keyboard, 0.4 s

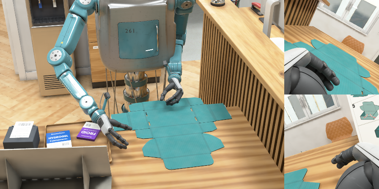R -75 1054 1409, 88 45 -13, -12 -5 -99, 96, tips 15 -12 123, 21 105 124, 4 107 125. L 95 1064 1698, -65 34 -68, -72 0 69, 20, tips 15 -27 124, 21 -61 126, 4 -62 125. Base. Camera 1913, -1 52 85, 100 1 0

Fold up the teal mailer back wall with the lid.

R> d10 f12 s13 i2 q4 l6 L> a19 f25 w10 k1 j1 x15 thumb 0 -5 0 index 0 7 0 middle 0 7 0
